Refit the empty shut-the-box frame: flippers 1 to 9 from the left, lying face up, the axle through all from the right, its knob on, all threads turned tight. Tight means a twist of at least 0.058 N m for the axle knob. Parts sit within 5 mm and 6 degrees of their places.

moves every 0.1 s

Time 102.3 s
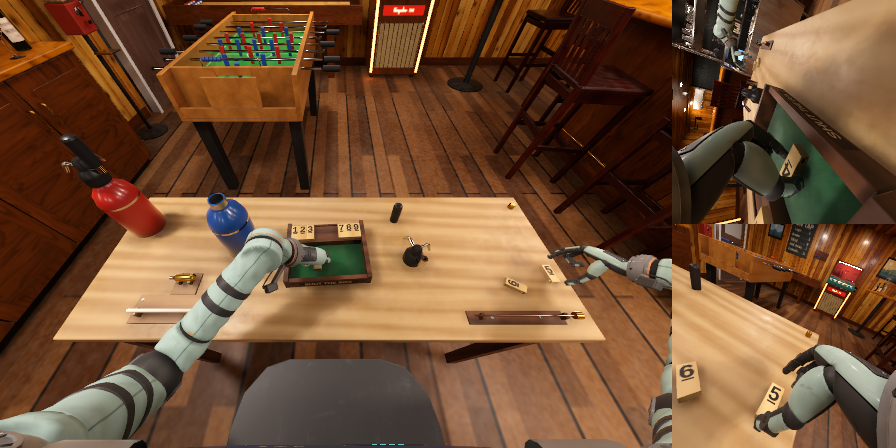C553 R647635316458591499498500600042t513503605i513577606m505537562e619597239 L487640323497592540400500492017t512481604i513440605m505463555e420619253 E500546

L499495499i500499500m500501506
L499492499m500500504e502500502
L499487499m500500503e502499504
R498498499 L499484499t500504500i500497500e500498507
R498498499499501500500 L499487499t500509500i500491500e500498506
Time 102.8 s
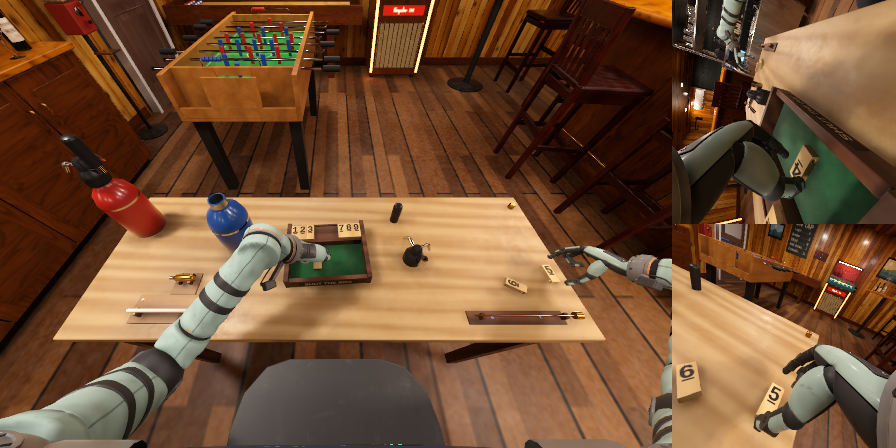C553 R647634316458591499498500600042t513503605i513577606m505537562e619597239 L486636323497592540400500492019t513482604i513439605m505464562e420619255 E500546

L499492499t500515500i500486500
L499492500499497500500t500513500i500487500
L500490500496493500500
L500491500492485498500t500504500
L500495501487476497500
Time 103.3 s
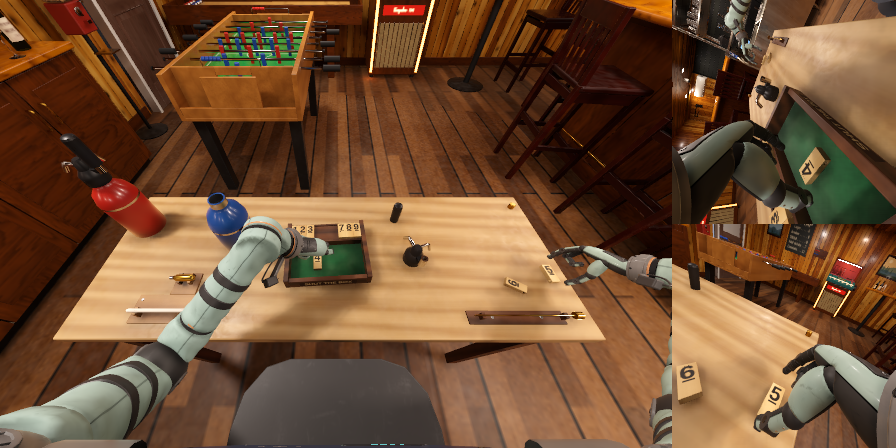C553 R647634316458591499499501600042t513503605i513577606m505537562e619597239 L487632323495593535401500484040t513497604i512424605m505464562e422618257 E500546

L500497501484470495500e523506499
L499498501484467493500
L499498501485467490500e510502498
L498498501487467488500e499499501
L497499500488466487500e499501496
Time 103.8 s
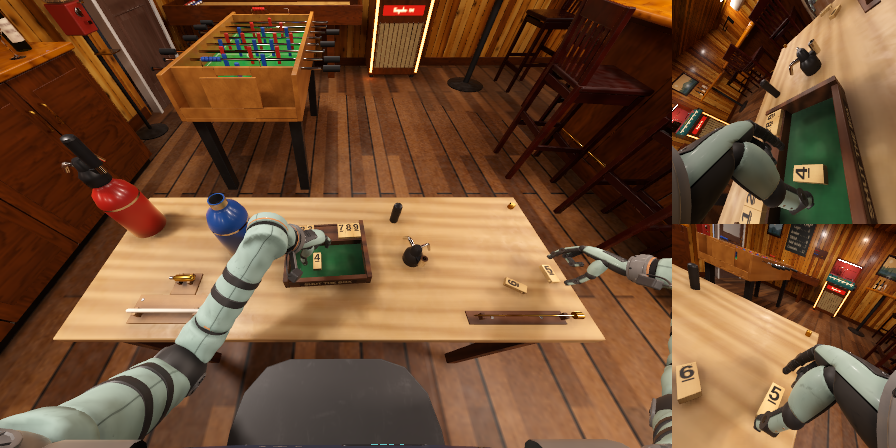C553 R647635316458591499499501600042t513503605i513577606m505537562e619597239 L486631324500600501432501427042t513498604i512423605m505464562e429620256 E500546

L497499500489466485500e498503493
L498498500492467484500e498504489
L497499499494467483500e500506484
L497499498496469483500e499505482
L498500497498473485500e500505482
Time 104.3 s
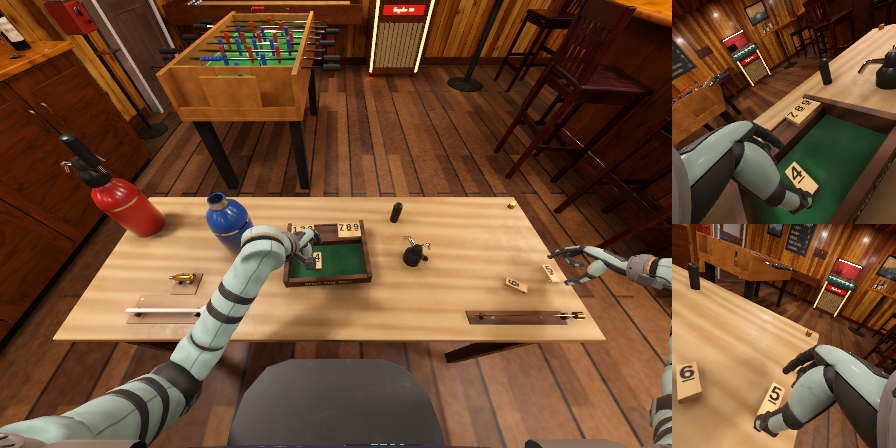C553 R647634316458591499499501600042t513503605i513577606m505537562e619597239 L486631323532595497489500401042t513498604i512423605m505464562e428622249 E500546

L498499498499482490500e500503488
L499499499500490495500e498501495
L499499499
hold
hold
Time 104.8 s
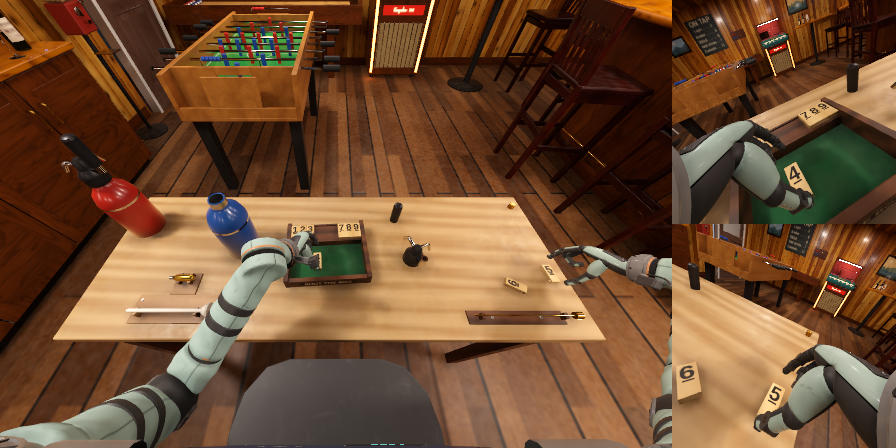C553 R647634316458591499499501600042t513503605i513577606m505537562e619597239 L486631323542591503507500400042t513498604i512423605m505464562e428623245 E500546

hold
hold
L499503499
L499509498
L499514498
L498516498
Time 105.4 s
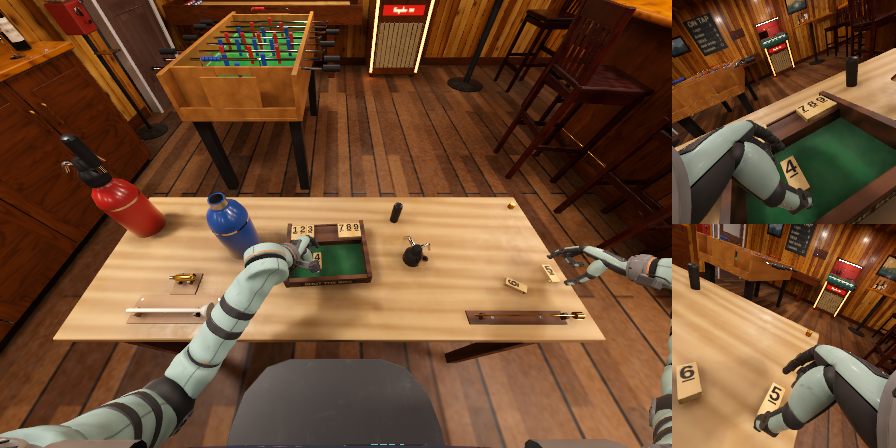C553 R647634316458591499499501600042t513503605i513577606m505537562e619597239 L487635323542591503507500400042t513498604i512423605m505464562e427623244 E500546

L498514497
L498510498t500496500i500504500
L499505499t500494500i500506500
L499500500t500494500i500506500
L499499501t500495500i500506500
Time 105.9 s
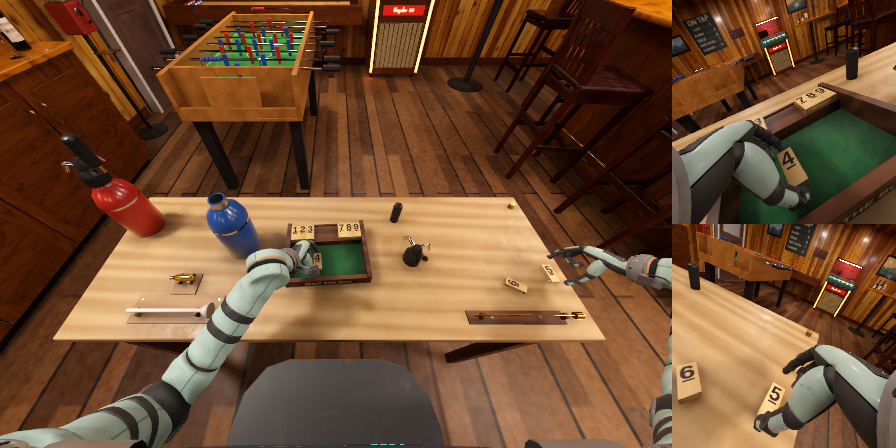C553 R647634316458591499499501600042t513503605i513577606m505537562e619597239 L486640323542591503507500400034t513493604i513429605m505464562e426624242 E500546

L499499501t500496500i500506500
Lt500496500i500506500
Lt500499500i500502500
Lt501495500i501505500m500500499
Lt501490499i501509499m500500497
Lt500489499i501510499
Lt500488499i501512499m500500497
Lt500488499m500500497
L499496499
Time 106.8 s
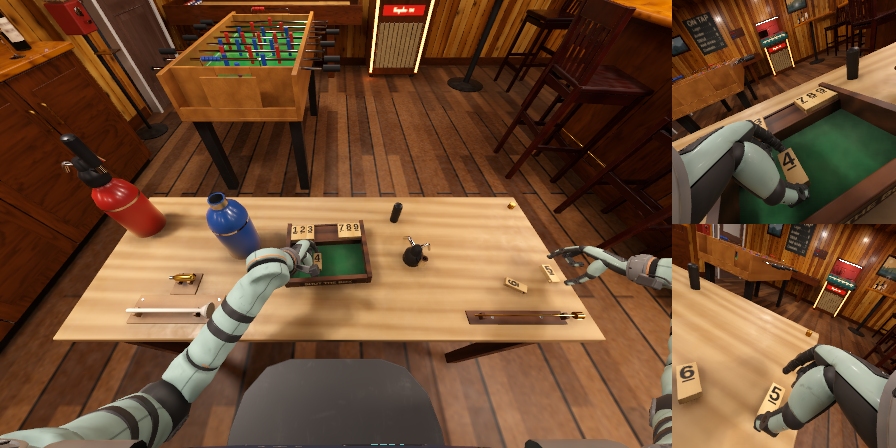C553 R647634316458591499499501600042t513503605i513577606m505537562e619597239 L486640323542591503507500400030t513490604i513433605m506464558e426623242 E500546

L499493499m500500497
R499498499501499499500 L500489500
L500487500
R499498498 L499488499t501488499m500500498
L499489501
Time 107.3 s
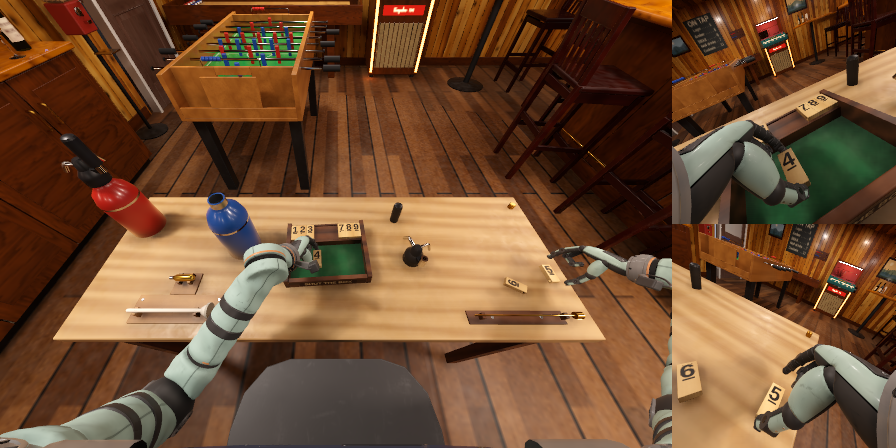C553 R647635316459591499498500600042t513503605i513577606m505537562e619597239 L486636323542591503507500400030t513490604i513433605m506464555e427623243 E500546

L499487511
L499484523m500499499
L499488538e504489537
L500494547e503485541
L499497538
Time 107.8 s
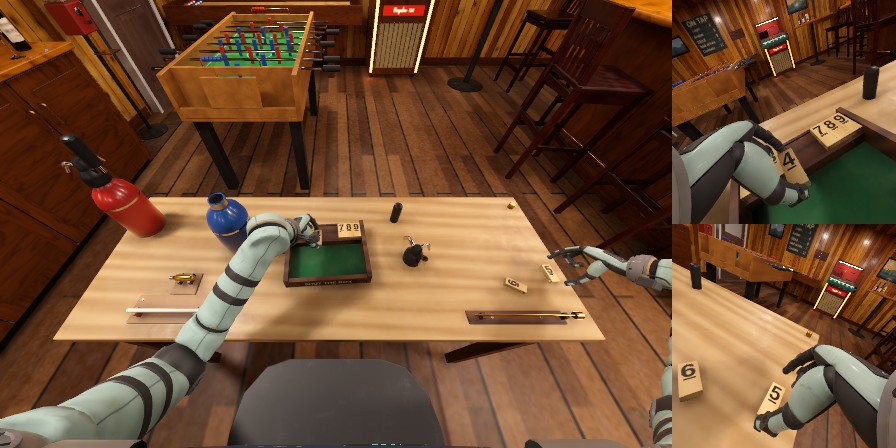C553 R647635316459591499498500600042t513503605i513577606m505537562e619597239 L486630339541591503507500400030t513490604i513433605m506463553e429619259 E500546

L499498522
L499498509
hold
hold
hold
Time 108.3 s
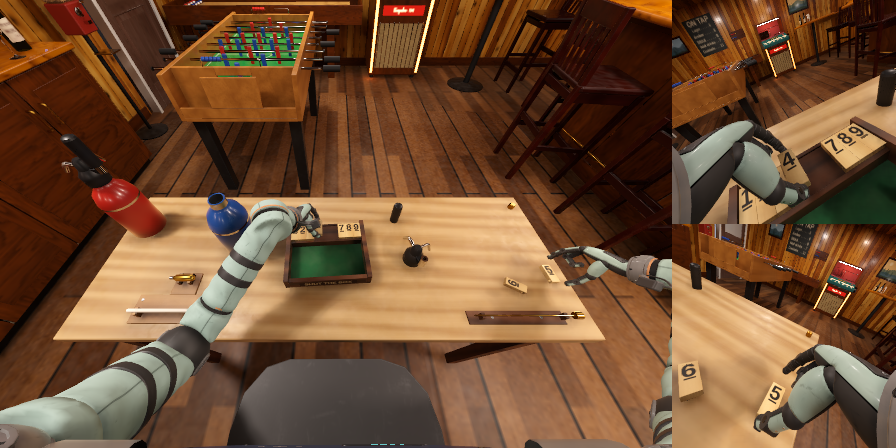C553 R647635315459591499498500600042t513503605i513577606m505537562e619598238 L486630345542591503507500400030t513490604i513433605m506463553e430617263 E500546

hold
L499501499
L499503499
L499505499
L499506499500499499500
